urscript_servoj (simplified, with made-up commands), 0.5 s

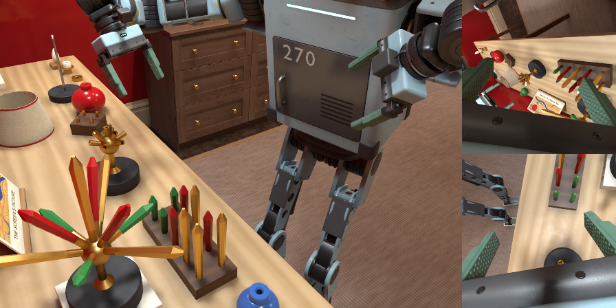R joints 71 61 -43 106 -71 95 -53, 414 -273 330, -7 53 -84, 99 12 -1, 110. L joints 78 73 -45 134 -51 76 -162, 277 187 400, -14 -69 -71, 64 49 -59, 110. Torso joints 501. Base. Camera 921 436 697, -64 -54 -55, -66 75 2
right: servoj([1.2389, 1.0661, -0.7464, 1.8543, -1.2415, 1.6511, -0.9195])
right: rq_move(0)
left: servoj([1.3596, 1.2655, -0.7882, 2.3305, -0.8940, 1.3262, -2.8231])
left: rq_move(0)
set_torso([0.501])
set_base([0.000, 0.000, 0.0000])

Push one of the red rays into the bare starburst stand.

right: servoj([1.4655, 0.8620, -1.0090, 1.7985, -1.3152, 1.6589, -0.6416])
left: servoj([1.3624, 1.2665, -0.7856, 2.3321, -0.8919, 1.3262, -2.8219])
